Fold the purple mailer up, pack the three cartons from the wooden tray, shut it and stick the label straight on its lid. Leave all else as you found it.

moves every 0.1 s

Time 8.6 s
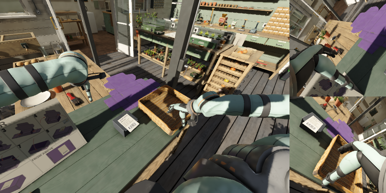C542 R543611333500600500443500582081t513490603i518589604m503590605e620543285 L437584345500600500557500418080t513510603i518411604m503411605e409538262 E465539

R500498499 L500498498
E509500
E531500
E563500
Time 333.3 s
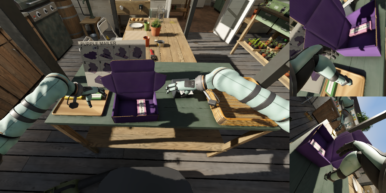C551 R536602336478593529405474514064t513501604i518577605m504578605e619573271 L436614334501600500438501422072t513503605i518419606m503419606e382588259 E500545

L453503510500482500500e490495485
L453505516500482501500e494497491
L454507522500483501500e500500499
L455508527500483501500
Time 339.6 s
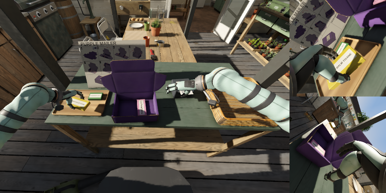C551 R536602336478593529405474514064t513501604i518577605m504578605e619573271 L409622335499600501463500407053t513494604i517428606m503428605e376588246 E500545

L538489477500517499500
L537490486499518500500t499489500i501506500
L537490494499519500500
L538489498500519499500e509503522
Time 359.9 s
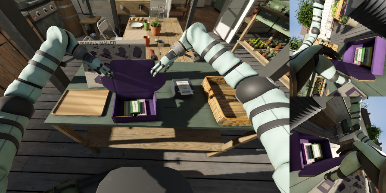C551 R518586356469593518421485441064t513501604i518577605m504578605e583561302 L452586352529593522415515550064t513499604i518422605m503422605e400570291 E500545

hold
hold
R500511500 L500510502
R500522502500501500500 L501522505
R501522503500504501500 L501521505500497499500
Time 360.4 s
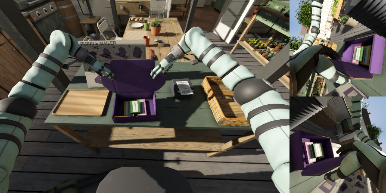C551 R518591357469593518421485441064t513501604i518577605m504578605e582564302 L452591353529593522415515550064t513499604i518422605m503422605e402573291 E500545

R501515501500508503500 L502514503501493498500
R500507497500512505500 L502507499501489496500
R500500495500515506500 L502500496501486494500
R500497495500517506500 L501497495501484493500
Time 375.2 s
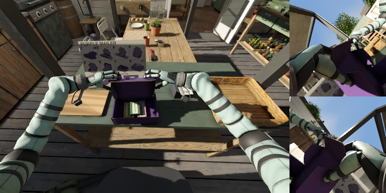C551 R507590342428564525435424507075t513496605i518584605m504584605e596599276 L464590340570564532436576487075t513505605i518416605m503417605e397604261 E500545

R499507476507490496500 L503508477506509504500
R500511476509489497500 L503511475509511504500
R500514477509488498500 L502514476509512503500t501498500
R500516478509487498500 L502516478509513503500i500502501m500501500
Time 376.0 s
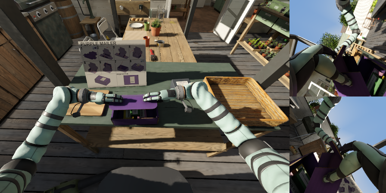C551 R507603325427566517432434467076t514495604i518584605m504584605e596604270 L465603323571566525429566527072t512503605i517419606m503418605e397607255 E500545

R500512491504492497500t500502501 L501512491504508503500t501497501i500502500
R500505496 L501505496t501499500i500501500
Lt501500500i500499500m500499500
Rt499502500
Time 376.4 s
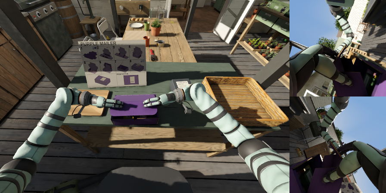C551 R508607322428568515433437460076t514495605i518583605m504584605e595604270 L466606321571567522430563534072t513504605i517419606m503419605e397607255 E500545

hold
Lt499500500
hold
R501496498499502497500t499497499i499505499m500505500 L500497499500500504500m500499500
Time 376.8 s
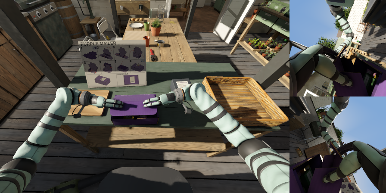C551 R507607323428568515433437460076t513495604i518584605m504584605e595604270 L466606321571567522430563534075t513505605i517418606m503418605e397607255 E500545

R503492497496506492500t499495499i499507499m500506500 L500495499500500511500
R504489497494509490500t499495499 L500493499500500515500t500499500
R505488497493510489500i500502500 L499493498500500516500t500498501i501502500
R505489497493510488500t500499500 L499494498499500512500t501500500i501499500m500499500
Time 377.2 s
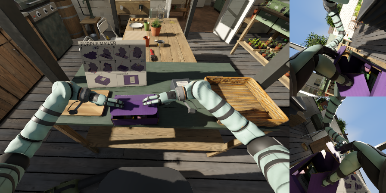C551 R509603322440579516421445473081t512489603i517590604m504590605e602597272 L465605320556580522419548533075t512505605i517417605m503417605e392601259 E500545

R504491499493510488500
R503494508494510490500i500499500 L499498499500500501500
R501499520495508491500
R500507520496506494500 L498491498i500501500
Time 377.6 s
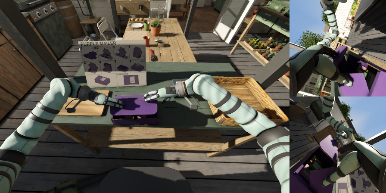C551 R511602326456589516410457490081t512489603i517587605m504590605e605589278 L464604320552583521416544533076t513505605i518415605m503417605e390599260 E500545

R500515509 L493478497
R501519496500500499500i501503499 L493471496498497501500
R502520488i501503499 L497473496494492502500
R501521485i501503499 L500476498491487503500
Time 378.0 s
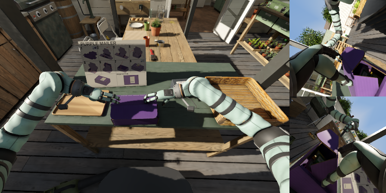C551 R511609327459590515409459493081t512489603i517588605m504590605e604591276 L462596319550584521415544529076t513505605i518417605m503417605e386593261 E500545

R501522485 L502477500489485503500
R500518489i502502499 L503477501489485503500
Ri502501500 L503477500490486503500
R500492504 L504479500490486503500e494480508
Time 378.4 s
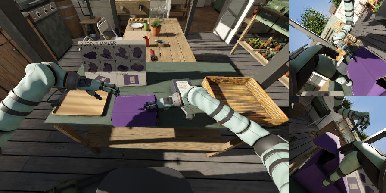C551 R511617322459590515409459493081t512489603i517590604m504590605e604596272 L462586320541589517409542502076t513505605i518417605m503417605e381583263 E500545

R500474514 L506482501489485503500e496481510
R501464524i501500500 L509486501489485503500
R503462532 L515491502489486503500
R513468532i499499500 L519494503490486503500
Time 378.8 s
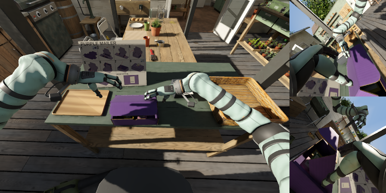C551 R512604332459590515409460492081t512489603i519590604m504590605e602588281 L466580320533594509410534472076t513505605i518417605m503417605e380575269 E500545

R528480526i499499500 L522497503490485504500
R539490521500501500500 L524498503489485503500
R542499518 L525498503489485503500
R533505515497504500500 L524499503490485503500
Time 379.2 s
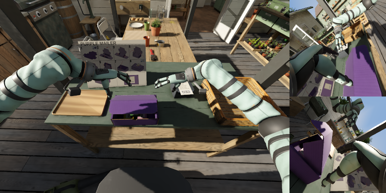C551 R527600343459590515409460493081t512489603i518589604m504590605e605583281 L476579322526597500417522448076t513505605i518417605m503417605e384568278 E500545

R516508511492509499500 L523499503490485503500
R503509509489513498500 L521500503489485503500
R497510509488514498500 L520502503489485503500
R495512509488513498500 L519503503490485503500e523493520
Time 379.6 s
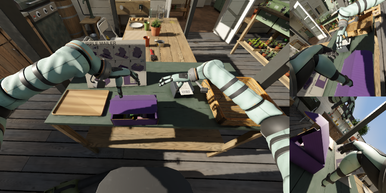C551 R530604348462592507409462515081t512489603i518589604m504590605e605582282 L486580324522597489431508428076t513505605i518417605m503417605e393562288 E500545

R495513509488513498500 L518505503490485504500
R494513510488513498500 L517507503489485504500
R494513510488513499500 L517508503490485503500
R493513509489513499500 L515509503490485503500
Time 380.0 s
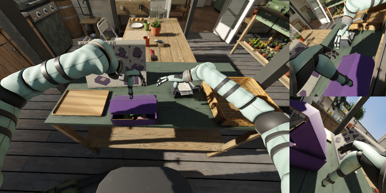C551 R528611352465594496413469539081t512489603i518589604m504590605e602581285 L493584325520596479449492415076t513505605i518417605m503417605e402558296 E500545

R493513508489513498500 L514510502489485503500
R491513506489512498500 L514511502490486503500
R489514505491511498500 L514511503490486503500
R485517502494507499500 L510508502492489503500
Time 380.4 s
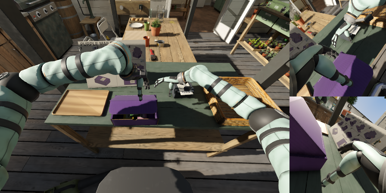C551 R525617355466593488420478556081t512489603i518589604m504590605e598581288 L499589326521593469467477409076t513505605i518417605m503417605e411556301 E500545

R479519498 L504503500
R475520495500501500500 L500499499500498500500
R474520493
R480514494e488506503
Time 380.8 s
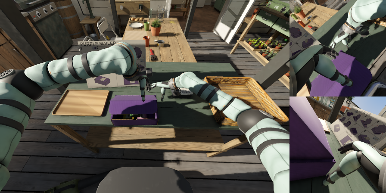C551 R514627354466593486423481561081t512489603i518589604m504590605e591586289 L501590327522591466475472408076t513505605i518417605m503417605e413555302 E500545

R491506496
hold
hold
R500498499
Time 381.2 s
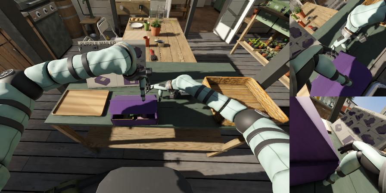C551 R512629353466593486423481561081t512489603i518589604m504590605e591586289 L501590327522591466475472408076t513505605i518417605m503417605e413555301 E500545

hold
hold
R499498499 L499498498
L499498498
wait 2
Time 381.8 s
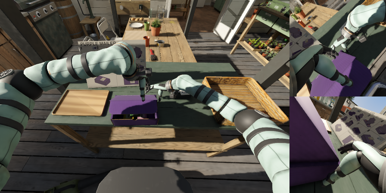C551 R512629353466593486423481561081t512489603i518589604m504590605e590586289 L501590327522591466475472408076t513505605i518417605m503417605e413555301 E500545

R499499495 L500505493499501500500t500495500i500505500m500505500
R498500491 L500511487
R497501489500501500500 L500513484498501500500
R498501490 L500512485499501500500t499497500i500503500m500503500
